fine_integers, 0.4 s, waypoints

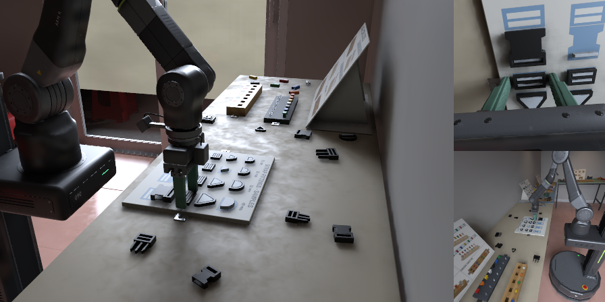R 469 -118 23, 0 0 -100, 2 100 0, 59. Base. Camera 737 -823 457, -23 88 -41, 97 25 0
46858,-11766,2297,256,31410,12,5895,0,0,0

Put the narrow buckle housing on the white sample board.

46853,-11816,3822,117,31423,12,4295,5,-1,-1
